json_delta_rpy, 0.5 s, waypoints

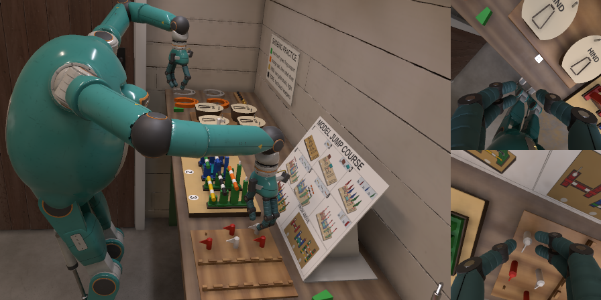R 494 -419 49, 0 0 -100, 43 -90 0, 26, tips 0 -22 145, 12 21 146, -12 21 146. L 316 332 189, 1 0 -100, 70 -72 1, 28, tips 0 23 145, 12 -22 146, -12 -22 147. Base. Camera 203 -1318 685, 18 89 -42, 98 -16 9

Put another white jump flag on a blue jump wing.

{"right": {"position": {"x": 0.6, "y": 0.6, "z": -16.4}, "rotation": {"roll": 0.0, "pitch": -0.2, "yaw": 0.0}, "thumb": {"thumb_x": 0.0, "thumb_y": -0.5, "thumb_z": 0.0}, "index": {"index_x": 0.0, "index_y": 0.1, "index_z": -0.1}, "middle": {"middle_x": 0.0, "middle_y": 0.1, "middle_z": -0.1}}, "left": {"position": {"x": 0.1, "y": 0.1, "z": 0.7}, "thumb": {"thumb_x": 0.0, "thumb_y": 0.8, "thumb_z": 0.0}, "index": {"index_x": 0.0, "index_y": -0.1, "index_z": -0.1}, "middle": {"middle_x": 0.0, "middle_y": -0.1, "middle_z": -0.1}}, "base": {"forward": -0.1, "left": 0.1, "turn_left": 0.0}}
